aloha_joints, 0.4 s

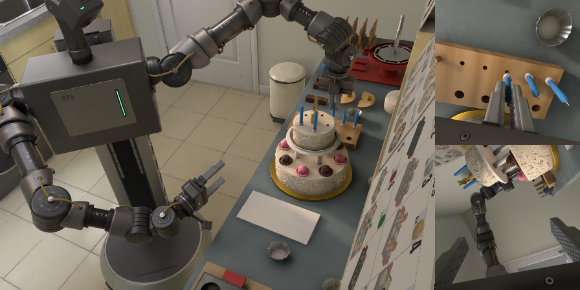R joints 68 -13 -111 65 25 40 -170, 364 321 961, -48 86 18, -36 0 -93, 110. L joints 29 120 -63 86 -61 27 30, 159 779 944, 0 0 -100, 65 76 0, 8. Torso joints 673. Base. Camera 1135 226 1758, -74 10 -66, 22 97 -10
[0.514, 2.087, -1.102, 1.510, -1.066, 0.472, 0.530, 0.08, 1.194, -0.234, -1.932, 1.142, 0.443, 0.696, -2.965, 1.00, 0.673, 0.000, 0.000, 0.000]

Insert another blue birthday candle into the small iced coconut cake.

[0.292, 2.150, -0.763, 1.465, -1.213, 0.592, 0.558, 0.00, 1.194, -0.234, -1.932, 1.141, 0.443, 0.696, -2.965, 1.00, 0.673, 0.000, 0.000, 0.000]
